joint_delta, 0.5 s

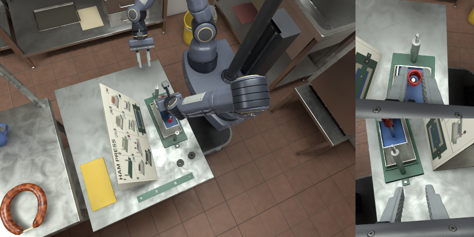R joints 22 16 1 123 29 46 57, 364 -188 186, 11 63 -77, 99 -17 0, 32. L joints -12 29 1 127 46 27 61, 344 1 168, 0 -64 -77, -100 0 0, 20. Torso joints 577. Base. Camera 553 422 1102, -23 -30 -93, -91 40 10

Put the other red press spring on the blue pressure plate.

L579571558505563437385496 B500500500
